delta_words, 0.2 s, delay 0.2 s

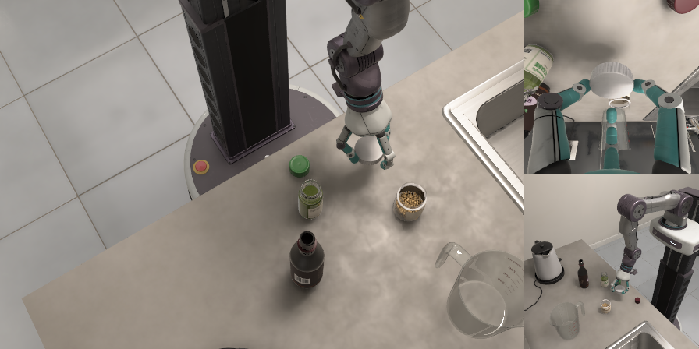R 134 1104 511, 20 93 -32, 98 -19 5, 51, tips 0 -35 123, 30 17 123, -24 14 122. Camera 1195, -5 92 40, 100 6 0

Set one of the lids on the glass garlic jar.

R right 60 up 26 near 64 ccw 2 close 15t500505499i493497499m500500500
